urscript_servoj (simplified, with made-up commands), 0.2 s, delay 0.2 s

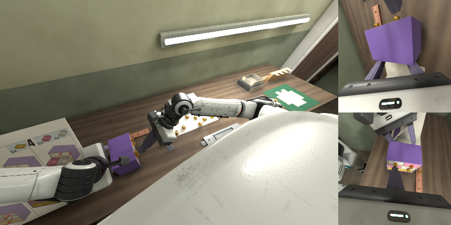R joints 32 51 -51 127 -107 62 156, 355 -53 89, 9 65 -75, 99 -14 0, 0. L joints 101 19 -130 128 -140 66 29, 415 73 56, 52 -8 -85, -84 12 -52, 70. Torso joints 386. Base. Camera 134 -43 551, 54 -36 -76, -55 -84 0
right: servoj([0.5670, 0.8883, -0.8987, 2.2112, -1.8688, 1.0829, 2.7233])
right: rq_move(255)
left: servoj([1.7591, 0.3293, -2.2757, 2.2256, -2.4391, 1.1528, 0.5092])
left: rq_move(116)
set_torso([0.386])
set_base([0.000, 0.000, 0.0000])

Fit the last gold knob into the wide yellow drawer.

right: servoj([0.5648, 0.9329, -0.8739, 2.2239, -1.8172, 1.0706, 2.6610])
right: rq_move(254)
left: servoj([1.7586, 0.3290, -2.2753, 2.2246, -2.4375, 1.1533, 0.5100])
set_base([0.000, 0.000, -0.0001])
